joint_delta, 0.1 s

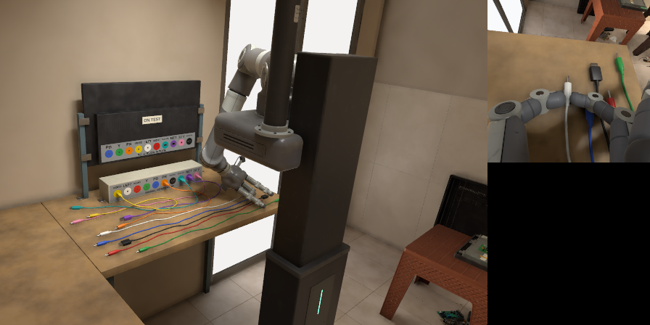R joints 32 84 20 100 96 -77 96, 443 -283 9, -14 -70 -70, -99 5 14, 5, tips 0 -16 158, 30 122 160, 0 11 160, -30 123 158. Torso joints 982. Base. Camera -623 775 675, 69 -65 -33, -66 -74 8

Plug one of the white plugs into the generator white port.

R499504498498501500502495t500519487i500493505m500468475r500492507
